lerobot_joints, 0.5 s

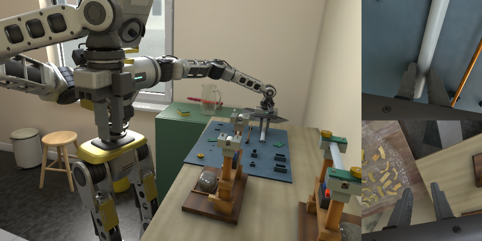R joints 139 61 -117 98 -66 104 -157, 403 -329 341, 0 0 -100, -20 98 0, 29. L joints 83 74 -110 50 -74 69 -98, 382 642 31, 0 0 -100, -95 -32 0, 18. Torso joints 465. Base. Camera 791 -615 532, -57 75 -34, 79 61 2
{"right_j1.pos": 138.6, "right_j2.pos": 60.5, "right_j3.pos": -116.6, "right_j4.pos": 97.8, "right_j5.pos": -65.5, "right_j6.pos": 103.6, "right_j7.pos": -156.9, "right_grip.pos": 27, "left_j1.pos": 83.0, "left_j2.pos": 73.9, "left_j3.pos": -109.9, "left_j4.pos": 49.8, "left_j5.pos": -73.6, "left_j6.pos": 68.6, "left_j7.pos": -98.4, "left_grip.pos": 16, "t1.pos": 464.8, "forward.pos": 0.0, "left.pos": 0.0, "turn_left.pos": 0.0}

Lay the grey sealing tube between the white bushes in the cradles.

{"right_j1.pos": 138.6, "right_j2.pos": 60.6, "right_j3.pos": -116.6, "right_j4.pos": 97.8, "right_j5.pos": -65.5, "right_j6.pos": 103.6, "right_j7.pos": -157.0, "right_grip.pos": 27, "left_j1.pos": 95.9, "left_j2.pos": 79.6, "left_j3.pos": -105.2, "left_j4.pos": 59.8, "left_j5.pos": -84.3, "left_j6.pos": 82.3, "left_j7.pos": -91.9, "left_grip.pos": 13, "t1.pos": 464.9, "forward.pos": 0.0, "left.pos": 0.0, "turn_left.pos": 0.0}
